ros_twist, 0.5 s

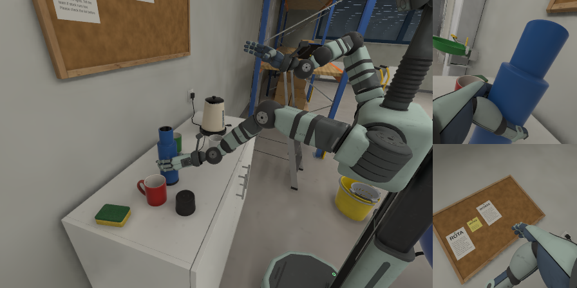R 512 34 538, 52 85 11, 81 -53 24, 81, tips 13 -31 89, 18 110 89, 3 111 91, -11 111 88. L 722 295 115, 95 -5 -30, -5 -100 1, 69, tips 14 1 105, 17 -82 106, 3 -78 105, -10 -79 102. Camera 174 779 589, 47 -74 -49, -83 -56 5

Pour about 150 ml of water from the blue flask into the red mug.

right_twist: {linear: {x: 0.005, y: 0.009, z: -0.014}, angular: {x: -0.04, y: 0.02, z: 0.00}}
right_gripper: {position: 0.081}
right_thumb: {thumb_x: 0.000, thumb_y: 0.000, thumb_z: 0.000}
right_index: {index_x: 0.000, index_y: 0.000, index_z: 0.000}
right_middle: {middle_x: 0.000, middle_y: 0.000, middle_z: 0.000}
right_ring: {ring_x: 0.000, ring_y: 0.000, ring_z: 0.000}
left_twist: {linear: {x: 0.001, y: 0.000, z: 0.103}, angular: {x: 0.00, y: 0.00, z: 0.00}}
left_gripper: {position: 0.054}
left_thumb: {thumb_x: -0.001, thumb_y: 0.002, thumb_z: 0.002}
left_index: {index_x: 0.000, index_y: 0.000, index_z: 0.000}
left_middle: {middle_x: 0.000, middle_y: 0.000, middle_z: 0.000}
left_ring: {ring_x: 0.000, ring_y: 0.000, ring_z: 0.000}
